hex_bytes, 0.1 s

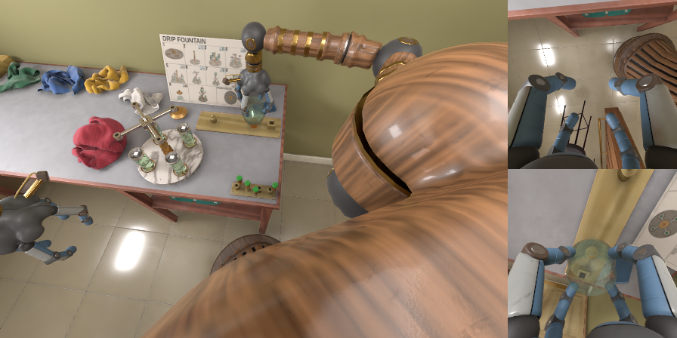R 1 618 649, 0 100 0, 51 0 86, 88, tips 0 -55 179, 53 0 179, 0 52 179, -55 0 179. L -534 559 91, 0 100 0, 83 0 55, 90, tips 0 55 179, 55 0 179, 0 -55 179, -55 0 179. Base. Camera 1609, 0 88 47, 100 0 0

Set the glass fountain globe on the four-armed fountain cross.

8028067B4800800800A4C80084B7E478A7FF7CE7FF7897DB8798097CD8008008008008008008A6800800800800800800800800800800800800800800800
